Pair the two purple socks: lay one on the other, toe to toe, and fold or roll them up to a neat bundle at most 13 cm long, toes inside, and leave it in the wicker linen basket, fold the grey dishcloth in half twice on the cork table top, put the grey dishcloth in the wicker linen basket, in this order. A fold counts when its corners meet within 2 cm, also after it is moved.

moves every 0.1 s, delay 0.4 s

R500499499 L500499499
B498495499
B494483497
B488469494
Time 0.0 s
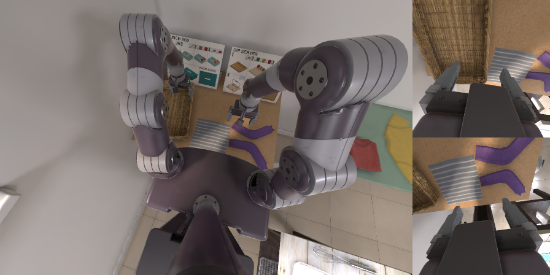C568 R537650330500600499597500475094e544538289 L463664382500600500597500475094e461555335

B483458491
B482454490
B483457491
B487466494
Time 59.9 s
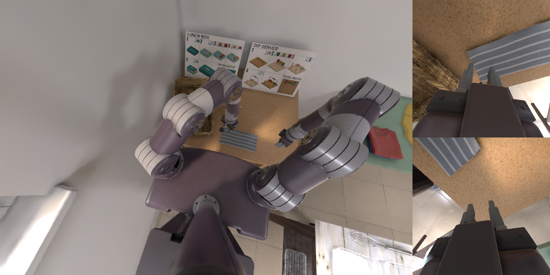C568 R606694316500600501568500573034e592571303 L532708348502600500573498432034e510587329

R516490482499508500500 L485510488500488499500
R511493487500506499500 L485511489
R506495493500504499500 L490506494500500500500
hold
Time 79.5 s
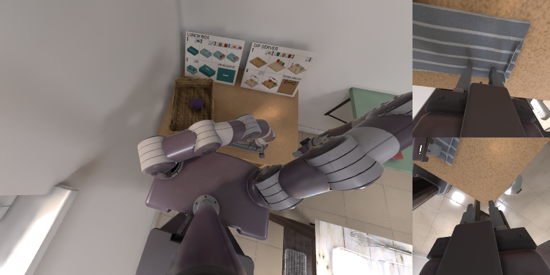C568 R622685300500600500586500551034e600563287 L576722320500600500596500473039e532614304

L499483500
L498494499
hold
hold
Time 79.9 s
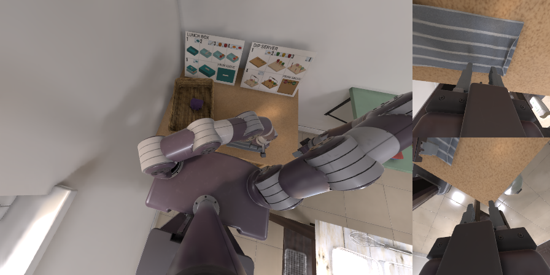C568 R622685300500600500586500551034e600563287 L576716319500600500596500473040e531607304

B500499500
B499491500
B497478500
B495466500
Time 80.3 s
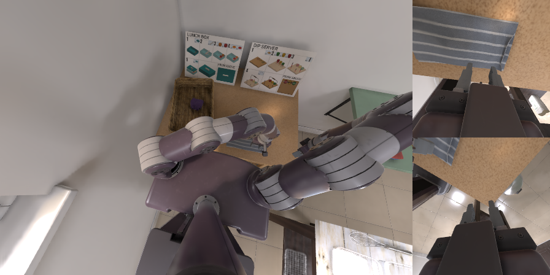C568 R622685300500600500586500551034e600563287 L576712319500600500596500473040e531603304

B495462500
B496465500
B497476499
hold
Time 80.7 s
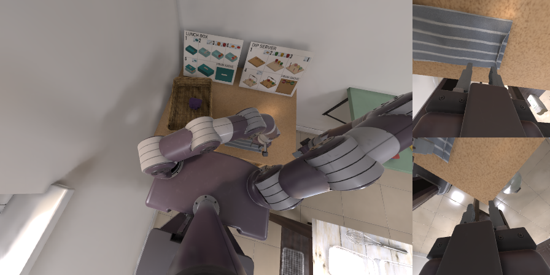C568 R623685300501600500586499551034e601563286 L577712319501600499596499473040e532603304

hold
hold
hold
L503500498501500500500
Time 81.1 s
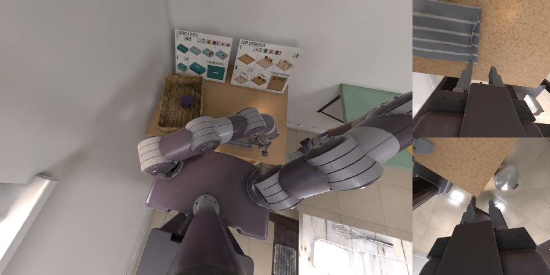C568 R620686301500600501586500551034e596563288 L574712320499600500596501473040e527603306

hold
hold
hold
L497499500
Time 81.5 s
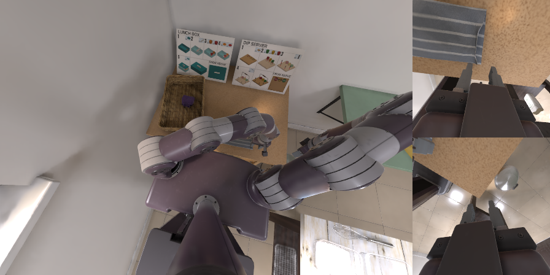C568 R622685300501600500586499551034e601563286 L576712319500600500596500473040e533603304

hold
L499499503500499500493
L498500515500498500500
L496501527500496500493
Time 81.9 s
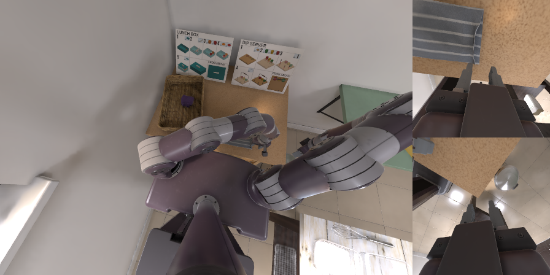C568 R621685300500600500586500551034e600563287 L576712320500600500596500473040e531603304

L495501532500495500493
L496500528500496500493
L496500514500498500493
L498499503501499500493
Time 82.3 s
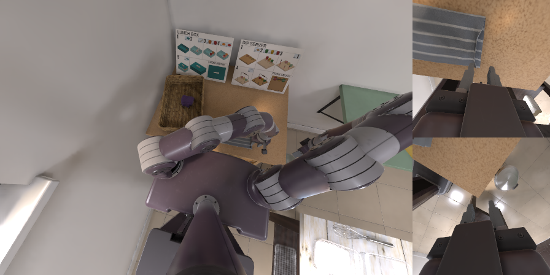C568 R622685300500600500586500551034e599563287 L575712324500600500597500475028e531604306

L499499499501500500493
L499499499500500500494
hold
L499499500500500500497
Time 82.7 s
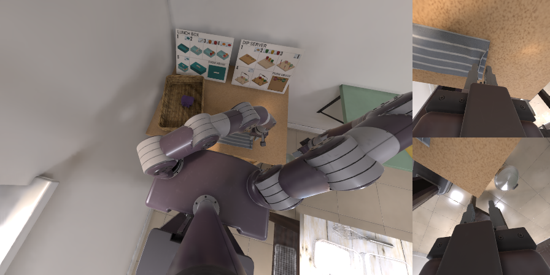C568 R622685300500600500586500551034e600563286 L574713333500600500598500480014e529607312

hold
L498501499500500500540
L494507498501500502540
L492513499501500503540
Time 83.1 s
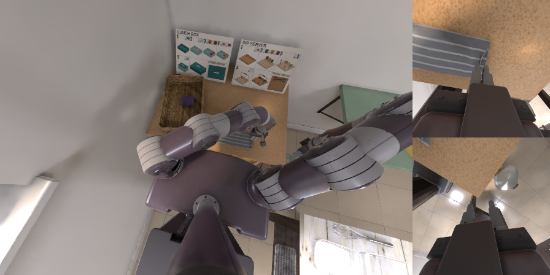C568 R622685300500600500586500551034e600563287 L574713334500600500598500480000e529607312

L494517499501500502524
L497518499
L498515499
L499511500
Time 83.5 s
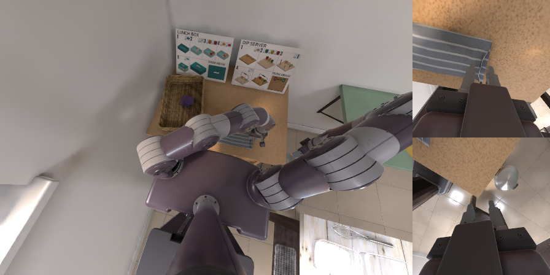C568 R622685300500600500586500551034e600563287 L573715333498600501598502480039e529609312

L499505500
hold
hold
L494503501500500500493
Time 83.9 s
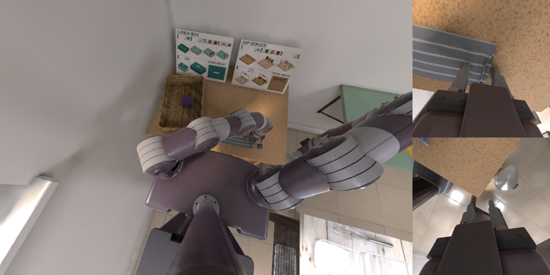C568 R622685300500600500586500551034e600563287 L572722333496600501598504480052e528616311

L489502502500500499500
L487502501500499500493
L489502500
L490502500500500500493
